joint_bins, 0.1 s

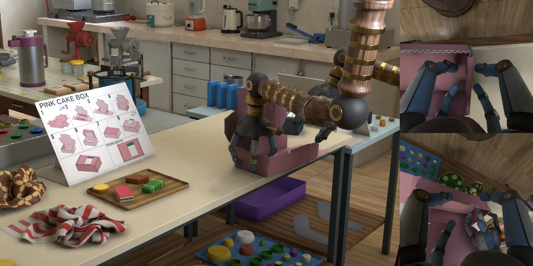R joints -1 -21 -13 124 13 -85 -60, 429 -45 135, 24 36 -90, 24 88 42, 92, tips 0 -56 179, 55 0 179, 0 55 179, -56 0 179. L joints -14 2 -1 94 -1 -93 -32, 550 121 36, 5 1 -100, -67 74 -2, 60, tips 0 40 179, 40 0 179, 0 -40 179, -39 0 179. Torso joints 588. Base. Camera -624 1669 734, 65 -70 -29, -74 -68 0

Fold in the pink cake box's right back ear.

131 134 141 123 141 120 108 120 128 128 128 128 128 128 128 128 128 128 128 128 127 130 127 125 124 126 131 78 128 128 128 128 128 128 128 128 128 128 128 128 128 128 128 128
